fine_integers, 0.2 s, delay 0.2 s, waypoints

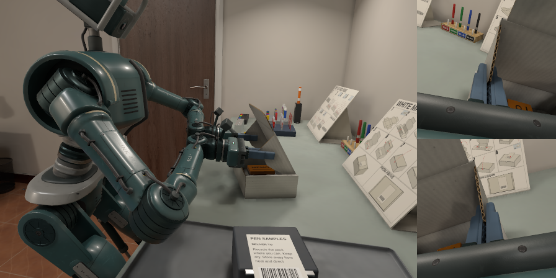R 521 -100 929, 99 -9 -8, -10 -99 -6, 2. L 517 101 925, 99 7 -8, 8 -100 5, 3. Base. Camera 319 -783 1165, 4 96 -27, 100 -4 1
52085,-9978,92928,22849,-1735,21163,246,51679,10082,92535,-22942,-1434,-21209,250,0,0,0

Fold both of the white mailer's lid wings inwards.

51559,-9847,91911,21758,-1579,22208,28,51015,9942,91545,-22058,-1562,-22287,38,53,9,4
